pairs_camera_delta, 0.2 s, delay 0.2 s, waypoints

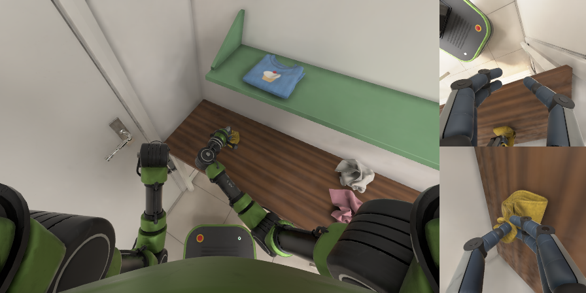R 43 -55 824, 34 -18 92, -33 90 29, 0, tips 0 -9 145, 12 3 147, -12 4 146. L -225 77 720, 4 46 89, -55 -73 40, 34, tips 0 26 145, 12 -25 146, -12 -25 146. Base. Camera 1531, 0 -52 -85

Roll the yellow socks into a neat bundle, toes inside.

R: position x=-2 y=+5 z=+0 rotation rx=-0.2 ry=-0.1 rz=-0.1 grip=+1 thumb thumb_x=+0 thumb_y=+24 thumb_z=-13 index index_x=+0 index_y=-19 index_z=-10 middle middle_x=+0 middle_y=-17 middle_z=-9 | L: position x=+0 y=+0 z=+0 rotation rx=-0.6 ry=-0.1 rz=-0.2 grip=+1 thumb thumb_x=+0 thumb_y=+1 thumb_z=+0 index index_x=+0 index_y=+0 index_z=+0 middle middle_x=+0 middle_y=+0 middle_z=+0 | base forward=+0 left=+0 turn_left=+0.1
